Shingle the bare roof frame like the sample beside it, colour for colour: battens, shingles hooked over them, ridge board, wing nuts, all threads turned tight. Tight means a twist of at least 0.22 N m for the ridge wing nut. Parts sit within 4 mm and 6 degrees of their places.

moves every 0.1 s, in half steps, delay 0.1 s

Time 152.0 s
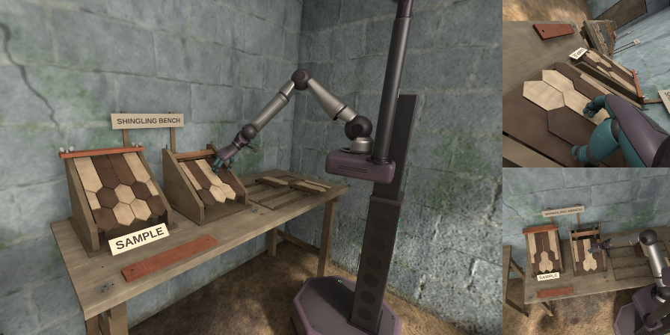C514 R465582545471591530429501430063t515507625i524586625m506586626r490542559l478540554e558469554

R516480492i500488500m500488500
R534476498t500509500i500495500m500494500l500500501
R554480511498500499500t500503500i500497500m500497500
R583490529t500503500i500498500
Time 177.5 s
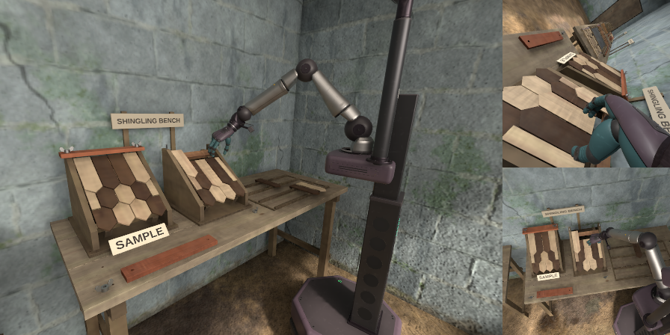C514 R464562553476594524428500430064t515507625i523586626m506586626r490540566l478539559e564459545

R593522586492500491500e535494556
R593526586492500491500e533500557
R592528588492500491500e528504556
R590532587492500491500e523510552
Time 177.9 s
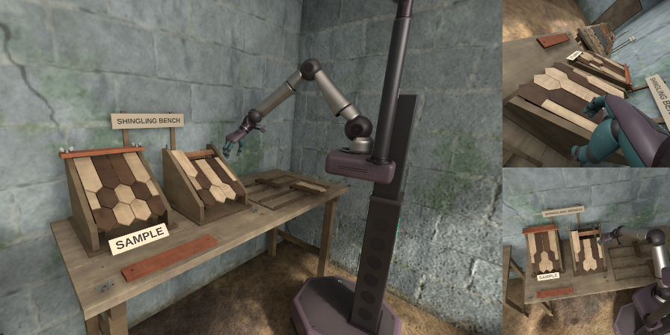C514 R479565567481596520428500430064t515507625i523586626m506586626r490540566l478539559e569458552

R589534588492500491500e521514553
R587538587490500490500e518520553
R587540587492500491500e515526554
R586542586492500491500e515530554
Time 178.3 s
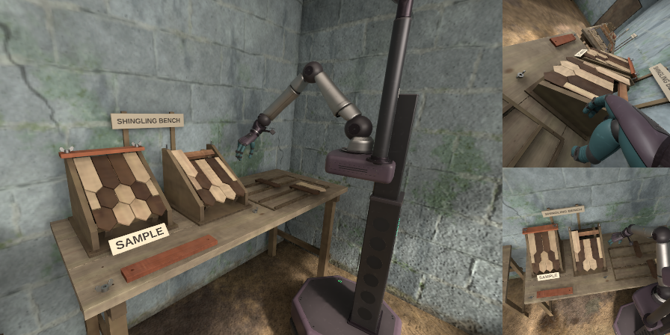C514 R495572583486598514429500430064t515507625i523586626m506586626r490540566l478539559e573460562

R584546585492500491500e514536555
R581548585492500491500
R581554583492500491500
R578558583492502491500
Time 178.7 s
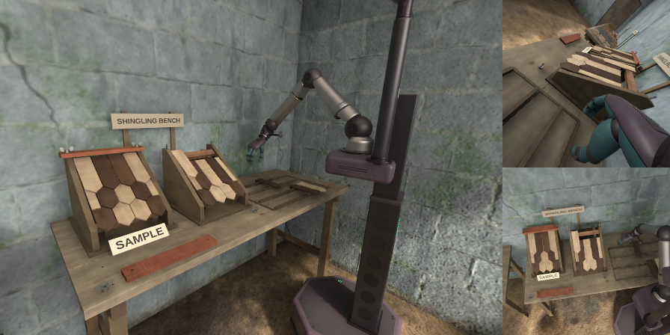C514 R510580598491599509429500430064t515507625i523586626m506586626r490540566l478539559e576466572

R576562579492500491500
R574568578493500492500e512568561
R569576574493500492500e513576562
R566584569495500494500
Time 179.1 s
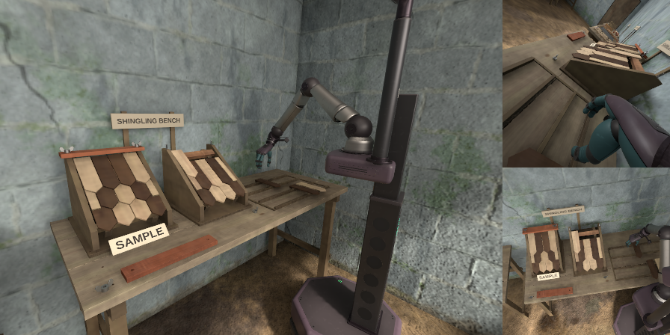C514 R526593614497600503429500430064t515507625i523586626m506586626r490540566l478539559e578480585

R556590559
R544594545497500498500
R530582530
R516564515
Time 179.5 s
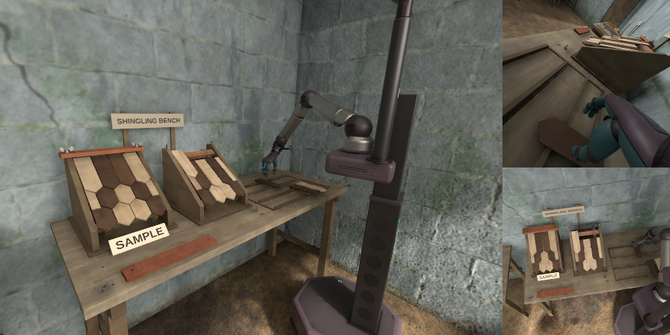C514 R535610624500600500429499430064t515507625i523586626m506586626r490540566l478539559e579496594

R506538505
R503518500
hold
hold
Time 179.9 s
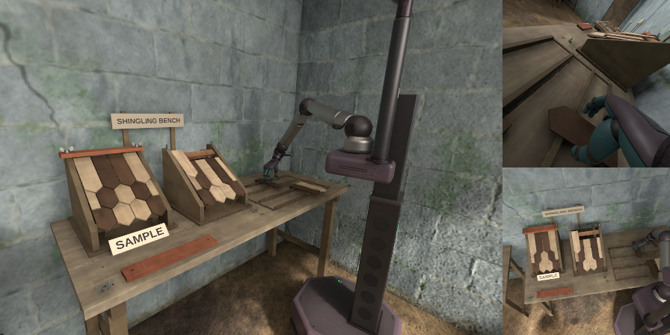C514 R537617626500600499429499430064t515507625i523586626m506586626r490540566l478539559e579500595

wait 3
R500498497
R498498496
hold
hold
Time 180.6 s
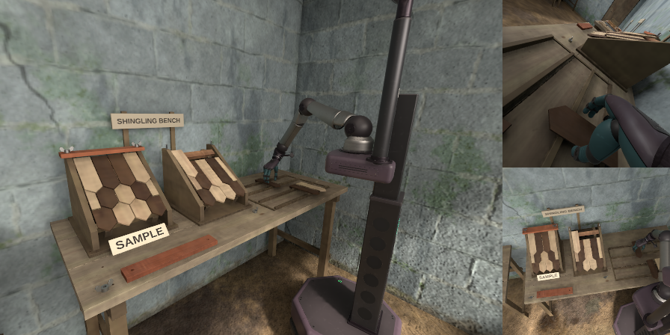C514 R536617626500600500428500430064t515507625i523586626m506586626r490540566l478539559e579500595

hold
R501502498
R501506498
R500514497
R498520499e502518504
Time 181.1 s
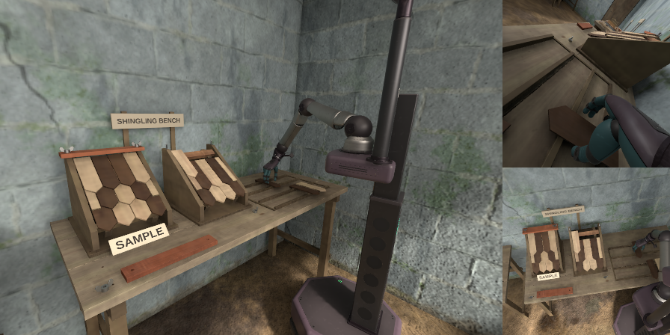C514 R536618626500600500428500430064t515507625i523586626m506586626r490540566l478539559e579501595

R500518497e504516505
R501514498500502500500
R501506498
hold
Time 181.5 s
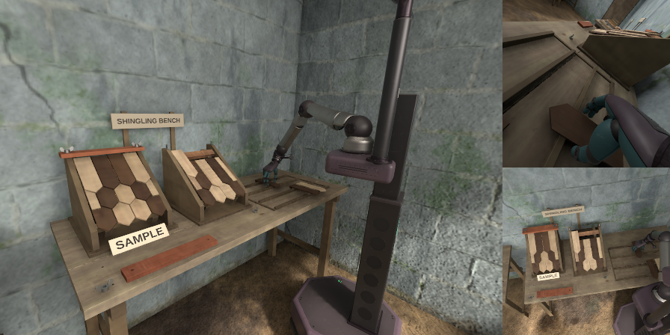C514 R536621625500600500428500430064t515507625i523586626m506586626r490540566l478539559e579503596

hold
Rt500506500i500495500m500495500
Rt500510500i500490500
R501500498t500505500m500494500
Rt499499500i500501500m500498500
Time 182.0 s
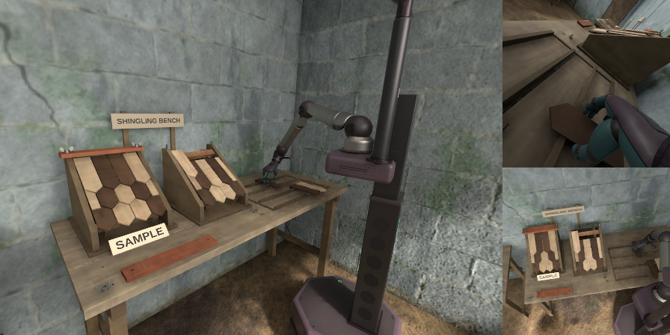C514 R536621625500600500428500431056t516511625i523582626m506582626r490540566l478539559e579503596

Rt500506500i500499500m500497499r500500499
Rt501514498i500496499m500495498r500500497l501501498
Rt501520498i499492499m500492498l501501497
R501500498t501518498r500500497
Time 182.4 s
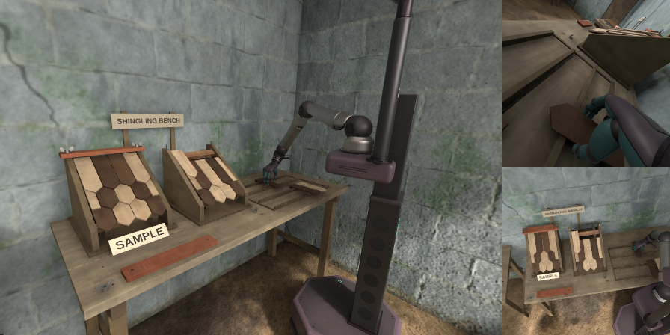C514 R536621625500600500428500431054t515512624i524581626m507581625r490540564l479539558e579504596

Rt501518498i499490499m499490498r500500497l501500498
Rr500500497l500500498
R501496498r500500497l500500498
R501486498
R498472496r500501497l500501498
